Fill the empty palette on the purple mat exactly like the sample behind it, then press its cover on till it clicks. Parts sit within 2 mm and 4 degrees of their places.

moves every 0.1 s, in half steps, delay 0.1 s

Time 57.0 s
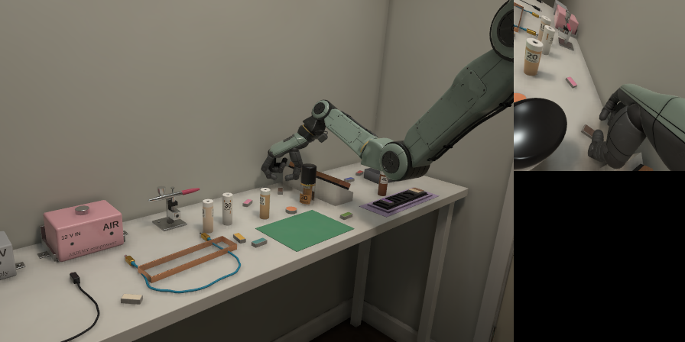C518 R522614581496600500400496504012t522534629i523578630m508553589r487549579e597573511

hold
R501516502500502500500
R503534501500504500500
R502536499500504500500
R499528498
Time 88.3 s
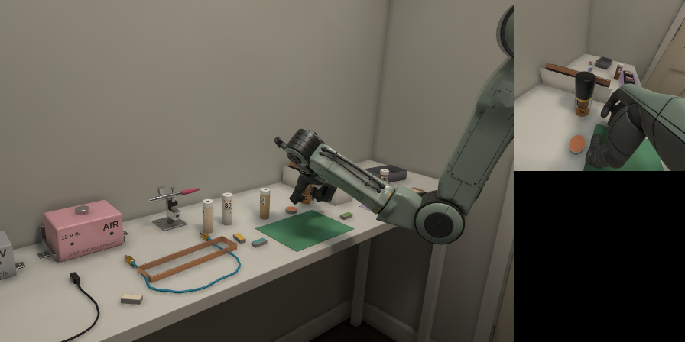C518 R536614538478591535582498557024t522526628i522587630m508553589r487549579e602592466

R463504498503500501500
R480502499501500502500
hold
hold
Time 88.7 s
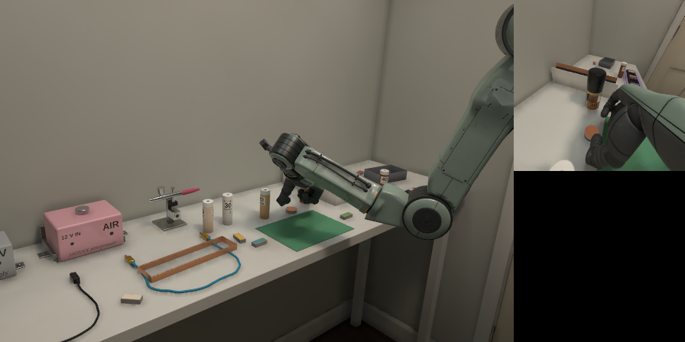C518 R531615538478591536582498557024t522526628i522587630m508553589r487549579e598590467

hold
hold
R495516508
R492530513
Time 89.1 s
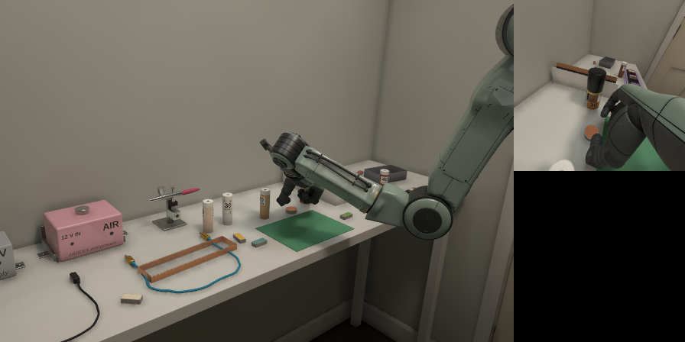C518 R531615538477591536582498557024t522526628i522587630m508553589r487549579e598590467

R492530513
R492524510
R495518508
R498512504
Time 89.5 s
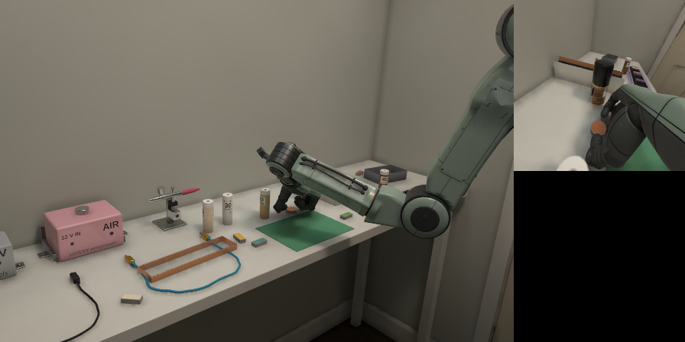C518 R529622540477591536582498557024t522526628i522587630m508553589r487549579e597590468

R499506503
hold
hold
hold
hold
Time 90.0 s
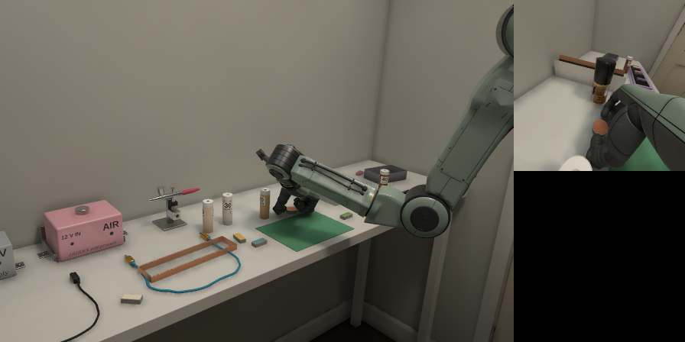C518 R529623541477591536582498557024t522526628i522587630m508553589r487549579e597590468

Rt500503500i500497500
Rt500505500i500495500
hold
Ri500495500
Ri500495500
Rt500501500i500495500
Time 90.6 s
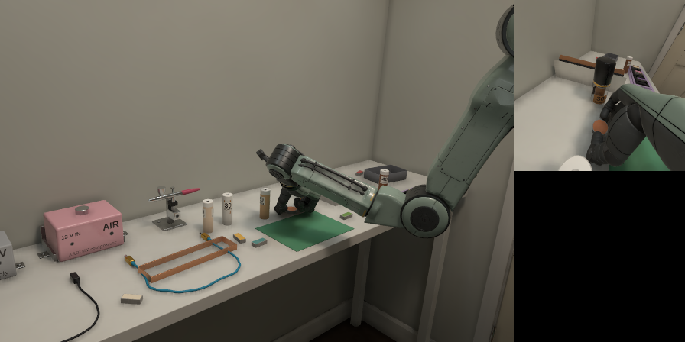C518 R529623541477591536582498557016t522531628i523580630m508553589r487549579e597590468

Rt500502500i500495500
Rt501500500i500499500
Rt501502499i501497498m500500498r500500498
Rt501505498i501495497m500500496r500500496
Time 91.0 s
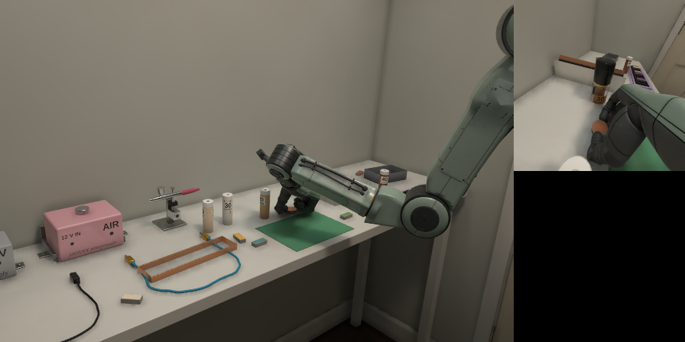C518 R529623541477591536582498557015t522531629i523578631m508553589r487549579e597590468

R500490500t500505498
R502470499t500506498i501493498m500500496r500500496
R517458494501496497500m500500496r500500497
R548456486501488494500m500500496r500500497
